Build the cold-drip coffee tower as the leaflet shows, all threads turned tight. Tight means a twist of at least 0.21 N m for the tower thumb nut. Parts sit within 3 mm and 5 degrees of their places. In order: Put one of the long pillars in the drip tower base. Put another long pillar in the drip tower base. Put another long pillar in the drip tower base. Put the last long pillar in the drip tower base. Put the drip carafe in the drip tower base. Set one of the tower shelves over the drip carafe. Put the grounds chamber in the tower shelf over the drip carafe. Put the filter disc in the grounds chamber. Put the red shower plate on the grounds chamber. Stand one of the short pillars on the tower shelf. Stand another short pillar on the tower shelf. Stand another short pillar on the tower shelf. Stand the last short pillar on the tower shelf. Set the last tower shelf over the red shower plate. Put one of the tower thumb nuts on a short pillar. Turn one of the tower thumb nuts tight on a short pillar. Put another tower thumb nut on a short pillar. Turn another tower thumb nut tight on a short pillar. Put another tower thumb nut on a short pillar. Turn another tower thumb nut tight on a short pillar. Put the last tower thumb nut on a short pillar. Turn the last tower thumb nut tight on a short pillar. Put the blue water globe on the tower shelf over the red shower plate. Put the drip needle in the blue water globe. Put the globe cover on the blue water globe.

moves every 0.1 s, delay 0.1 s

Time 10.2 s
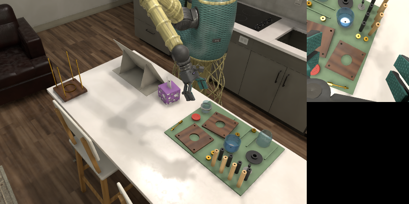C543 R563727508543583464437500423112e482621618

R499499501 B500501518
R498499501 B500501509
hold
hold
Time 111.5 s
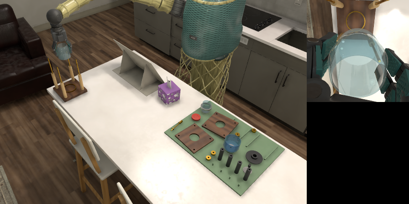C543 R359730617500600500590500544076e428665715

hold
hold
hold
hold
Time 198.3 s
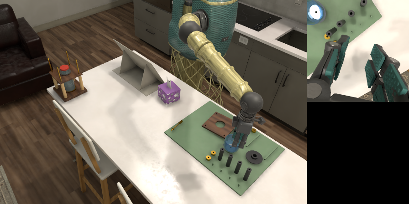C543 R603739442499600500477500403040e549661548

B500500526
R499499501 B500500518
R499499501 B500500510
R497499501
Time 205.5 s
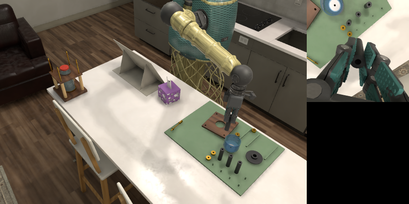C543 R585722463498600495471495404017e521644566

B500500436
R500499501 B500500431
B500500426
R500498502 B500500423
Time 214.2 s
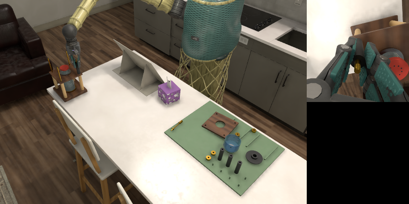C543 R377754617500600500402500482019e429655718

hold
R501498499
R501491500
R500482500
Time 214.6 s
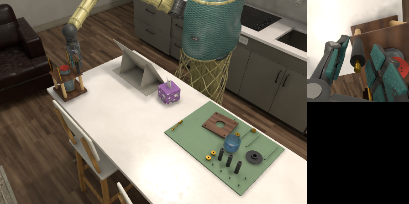C543 R377754617500600500402500482040e429655718

R500470498
R500464493
R499471484
R497482476
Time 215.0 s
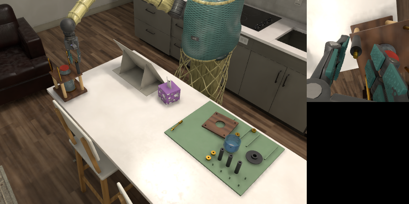C543 R376743616500600500402500482040e431651718

R497492478
R498499485
R500500494
hold
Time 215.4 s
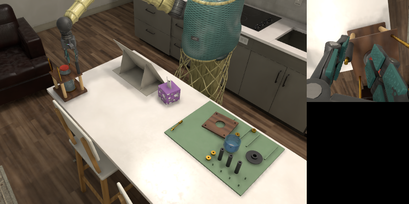C543 R375738607501600500402501482040e432651709

hold
R501499499
hold
hold
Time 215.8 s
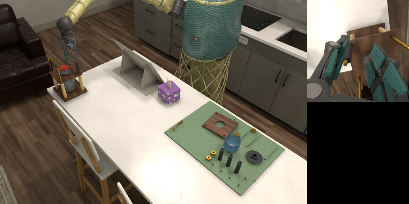C543 R375738607500600500402500482040e432651709

hold
hold
B500500501
R501499500 B500500505
B500500513
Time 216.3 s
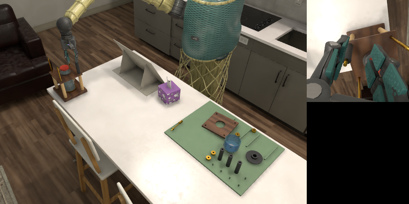C543 R375738606500600500402500482040e432651709

B500500522
R502499497 B500500531
R503499497 B500500539
B500500547
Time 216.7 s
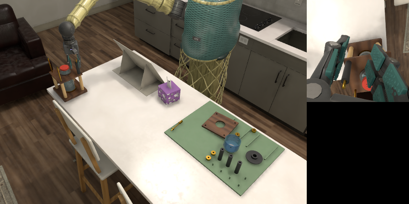C543 R384738588501600500403500474040e433651698

R502499499 B500500554
B500500560
B500500565
R502499499 B500500570
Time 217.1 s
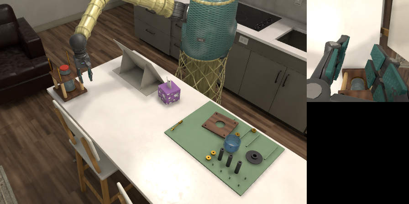C543 R409738552501600500409500458040e438651670

R502499499 B500500575
B500500578
B500500579
B500500580
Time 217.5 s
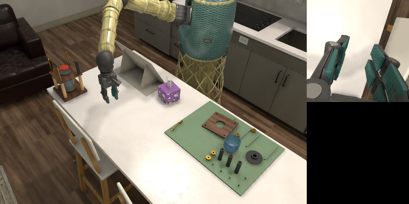C543 R451738511500600500422501438040e452651633

B500500581
B500500580
B500500577
B500500574
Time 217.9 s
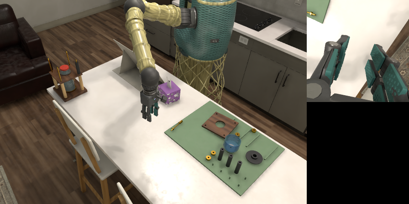C543 R505738480500600500439501421040e476651598

B500500570
B500500565
B500500560
B500500554
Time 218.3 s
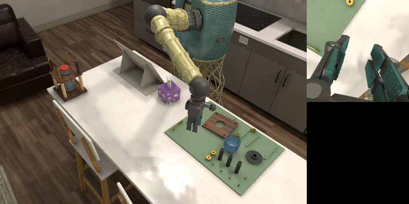C543 R556738465500600500457500410040e504651573

R499499501 B500500547
B500500539
B500500530
R499499501 B500500522
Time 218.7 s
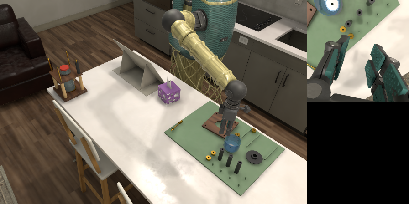C543 R590738460500600500470500405040e525651560

B500500514
R498499501
hold
hold
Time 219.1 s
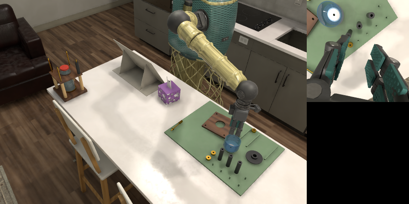C543 R599738460500600500473500404040e532651557

hold
hold
hold
hold
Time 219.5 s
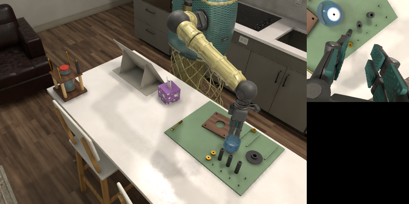C543 R598738460500600500473500404040e532651557

R501501500
R505509498
R509520494
R514533490
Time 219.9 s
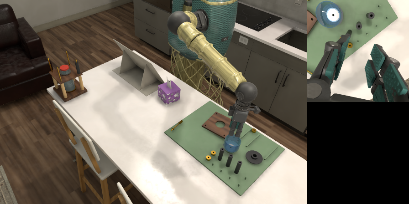C543 R599741459500600500473500404040e533652556

R518543487
R520548485
R520548485499500500500
R518543487
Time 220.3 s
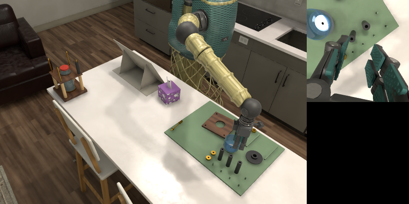C543 R607760453500600501473501404040e543662550

R515535490
R511525493
R508517495
R504508498
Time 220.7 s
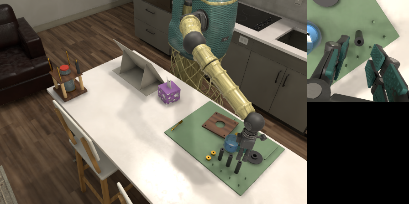C543 R613775449500600501473501404040e552673545

hold
hold
hold
R501506500
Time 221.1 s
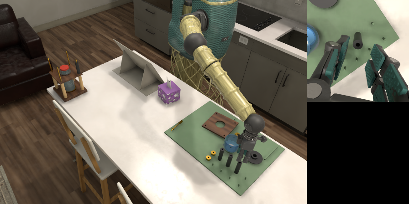C543 R613776449500600500473500404040e554674544

R501514500
R501523501
R501527501
R500526501
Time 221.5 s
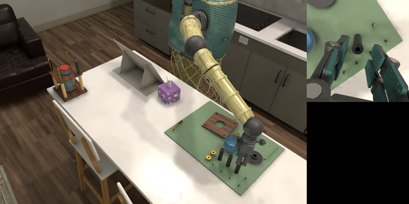C543 R614783449500600500473500404040e555677543

R500522500
R501516501
R501511501499501501500
R500504500
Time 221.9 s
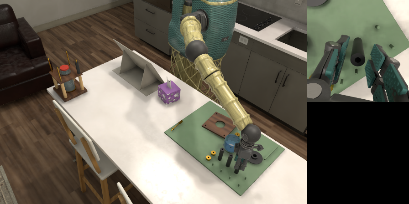C543 R614793449500600500473500404040e556683542

R500501501500500500500
R500499501
R500499500500500500460
hold
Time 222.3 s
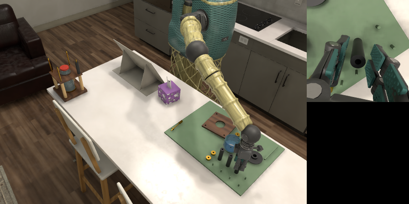C543 R614793449500600500473500404040e557684542

hold
hold
hold
hold
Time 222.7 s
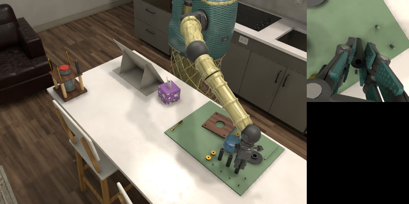C543 R614793448500600500472500404017e557684542

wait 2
R500486501
R500472502
R499459503
R496453506500501500500
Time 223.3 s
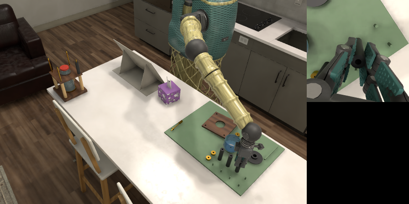C543 R613788448500600500472500404017e555680543

R492446510499502500500
R487442514499503501500
R485439515499503501500
R485439516500503501500
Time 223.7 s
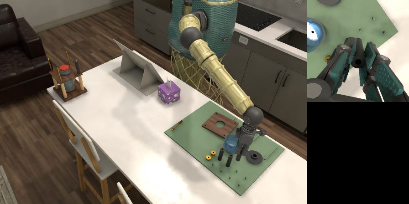C543 R610765452499600498470498405017e547665548

R485440516500503501500
R486441515499503501500
R487445514499503501500
R488452512500503501500
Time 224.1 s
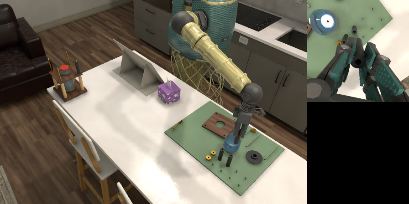C543 R603738459498600496466495406017e536650556

R491465509500502501500
R495477506500501501500
R498489503
R500496501
